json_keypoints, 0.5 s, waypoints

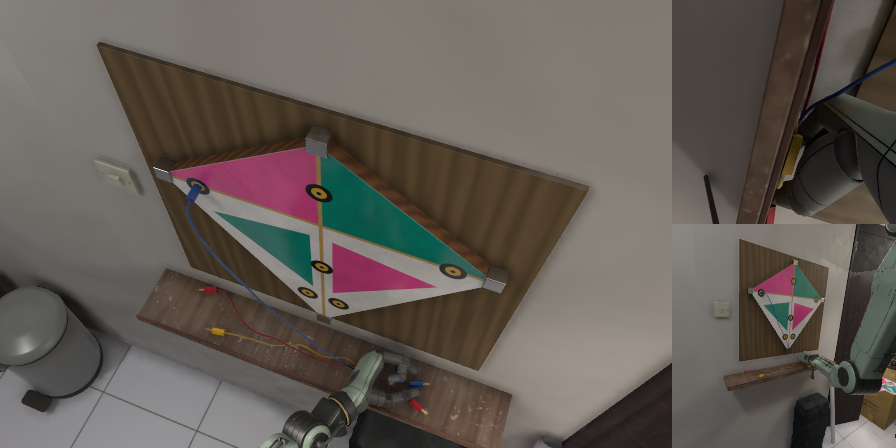R 622 -387 853, 26 -88 -39, 97 24 9, 11, tips 18 35 149, 21 78 150, 8 52 89, -13 48 79. Camera 204 -341 2106, 50 14 -85, 26 -97 0
{"arm": {"points": [590.4, -281.4, 899.5, 606.4, -391.2, 851.2, 636.7, -383.6, 854.0], "thumb": [18.1, 34.6, 148.9], "index": [20.8, 78.1, 150.1], "middle": [7.9, 52.0, 89.4], "ring": [-13.5, 48.4, 79.4]}}

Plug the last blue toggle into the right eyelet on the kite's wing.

{"arm": {"points": [586.8, -284.8, 898.4, 607.8, -393.4, 850.1, 631.3, -387.4, 853.1], "thumb": [19.4, 39.4, 148.6], "index": [20.7, 73.2, 150.1], "middle": [7.9, 52.1, 89.6], "ring": [-13.5, 48.9, 79.5]}}
